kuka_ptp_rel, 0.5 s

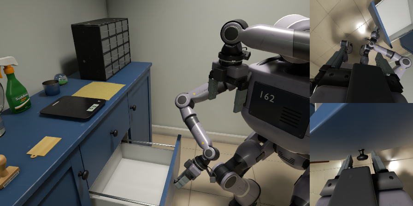R joints 56 33 -110 103 8 -81 152, 430 -202 429, 64 -25 -73, -67 -65 -36, 58. L joints 134 -3 -104 64 -44 97 -116, 402 -33 918, 0 0 -100, 0 -100 0, 94. Torso joints 93. Camera 885 365 1210, -45 -77 -45, -86 51 -2

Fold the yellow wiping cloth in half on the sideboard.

R: PTP_REL {A1 13.53, A2 4.04, A3 8.72, A4 9.91, A5 32.17, A6 -7.88, A7 -19.60}
R: GRIP(90.1)
L: PTP_REL {A1 0.04, A2 -0.11, A3 0.04, A4 -0.33, A5 0.03, A6 0.23, A7 -0.12}
SET_torso({t1 -1.3})
